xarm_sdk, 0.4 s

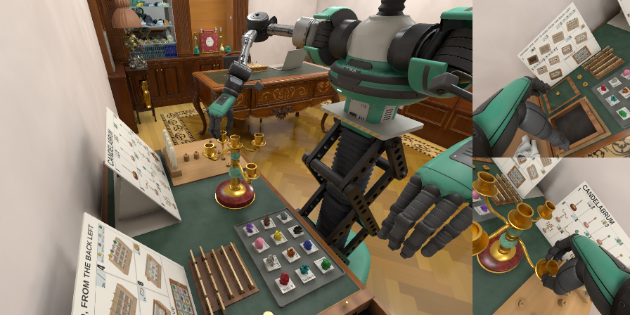R 467 -170 196, -1 -1 -100, 92 39 -1, 26, tips 15 27 124, 23 68 125, 6 68 125, -10 42 56, -22 42 51. L 394 429 315, 0 1 -100, -100 0 0, 96, tips 15 12 123, 21 -106 124, 4 -106 125, -13 -107 122, -28 -104 102. Base. Camera 734 544 579, -34 -77 -53, -91 41 0
right.set_servo_cartesian([466.6, -170.4, 196.2, -179.3, 0.2, 112.8])
right.set_gripper_position(233)
right.move_thumb(14.8, 26.7, 123.6)
right.move_index(23.4, 68.0, 125.3)
right.move_middle(6.0, 68.1, 125.3)
right.move_ring(-10.3, 41.8, 56.2)
right.move_little(-22.0, 41.7, 50.6)
left.set_servo_cartesian([394.4, 429.3, 315.4, 180.0, 0.4, -90.1])
left.set_gripper_position(850)
left.move_thumb(15.1, 12.0, 123.1)
left.move_index(21.1, -105.7, 124.2)
left.move_middle(4.0, -106.2, 125.3)
left.move_ring(-12.5, -106.9, 121.5)
left.move_little(-28.1, -104.4, 102.2)
base.move(0.0, 0.0, 0.0)

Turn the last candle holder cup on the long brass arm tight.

right.set_servo_cartesian([468.2, -172.3, 196.1, -179.6, 0.1, 145.6])
right.set_gripper_position(223)
right.move_thumb(13.8, 27.7, 123.6)
right.move_index(23.5, 67.7, 125.2)
right.move_middle(6.8, 67.5, 125.1)
right.move_ring(-10.5, 41.4, 56.0)
right.move_little(-21.3, 40.8, 51.2)
left.set_servo_cartesian([394.7, 429.7, 314.6, 179.9, 0.4, -90.1])
